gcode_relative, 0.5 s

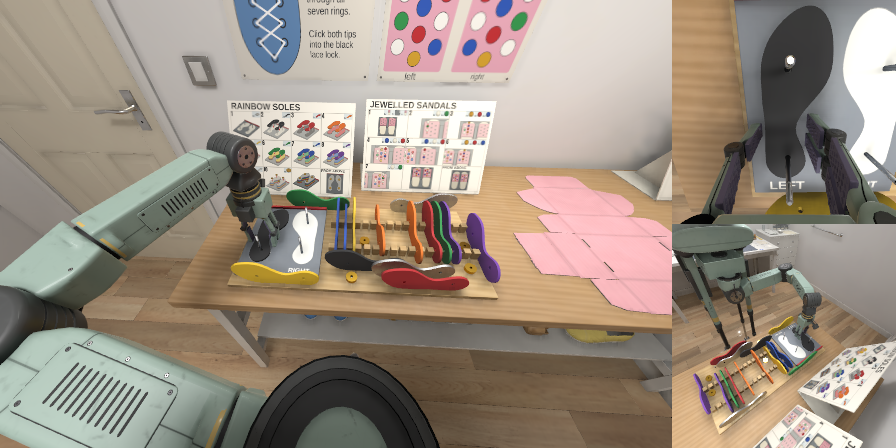R 635 224 41, 1 0 -100, -2 -100 0, 56. Base. Head 3 45. Camera 237 4 497, 71 4 -71, 5 -100 0

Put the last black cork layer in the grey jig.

G91 G1 X-0.8 Y-2.8 Z69.2 A0.0 B0.0 C1.0 S16.3
